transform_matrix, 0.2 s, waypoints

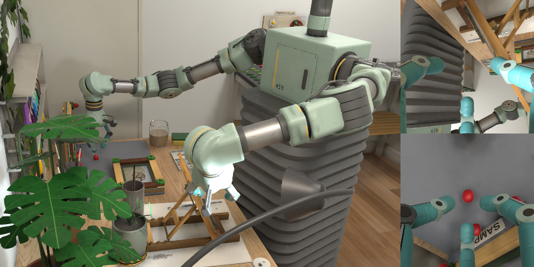R 544 -502 65, 0 0 -100, 100 -9 0, 34, tips 0 -25 147, 22 13 147, -22 13 147. L 506 155 235, -49 -45 -75, 87 -35 -36, 61, tips 0 39 147, 33 -19 146, -33 -19 146. Base. Camera 1058 807 763, -55 -72 -42, -81 58 6
right matrix: 0.089 0.996 0.003 0.544 0.996 -0.089 0.000 -0.502 0.000 0.003 -1.000 0.065; gripper: 0.034; thumb: 0.000 -0.025 0.147; index: 0.022 0.013 0.147; middle: -0.022 0.013 0.147
left matrix: 0.095 0.867 -0.489 0.506 0.822 -0.345 -0.453 0.155 -0.561 -0.359 -0.745 0.235; gripper: 0.061; thumb: 0.000 0.039 0.147; index: 0.033 -0.019 0.146; middle: -0.033 -0.019 0.146
base: 0.000 0.000 0.000

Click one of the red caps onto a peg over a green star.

right matrix: 0.089 0.996 0.003 0.547 0.996 -0.089 0.000 -0.503 0.000 0.003 -1.000 0.045; gripper: 0.027; thumb: 0.000 -0.022 0.146; index: 0.019 0.011 0.146; middle: -0.019 0.011 0.146
left matrix: 0.095 0.867 -0.489 0.506 0.821 -0.346 -0.454 0.156 -0.562 -0.359 -0.745 0.235; middle: -0.034 -0.020 0.146
